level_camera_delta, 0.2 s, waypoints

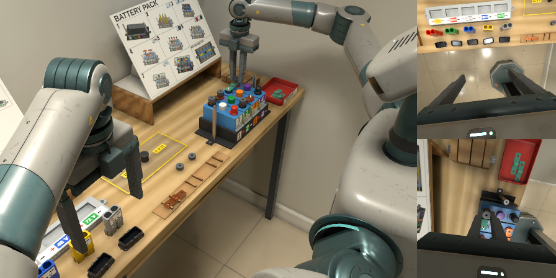R 105 669 1208, 0 100 0, 84 0 -55, 22. L -169 511 432, 0 100 0, 53 0 85, 128. Base. Camera 803, 0 62 79, 100 0 0

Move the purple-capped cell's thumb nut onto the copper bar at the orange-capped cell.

R500499500500428500478 L500500499 B500500500
